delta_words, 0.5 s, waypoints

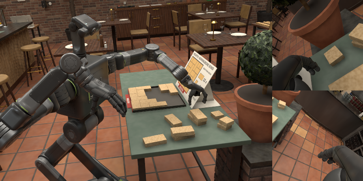R -133 434 804, 0 100 0, 100 0 -7, 96, tips 15 -12 123, 21 106 124, 4 106 125, -13 107 122, -28 104 102. L 318 692 1331, 0 100 0, -97 0 -24, 74, tips 15 -2 124, 24 -91 125, 7 -91 125, -10 -40 66, -22 -39 59. Base. Camera 783, -3 41 91, 100 7 0

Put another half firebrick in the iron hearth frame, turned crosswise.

R right 1 tipaway 0 L right 109 down 38 near 33 ccw 2 close 1t500500500i500500500m500500500r500500500l501500499 B500500500
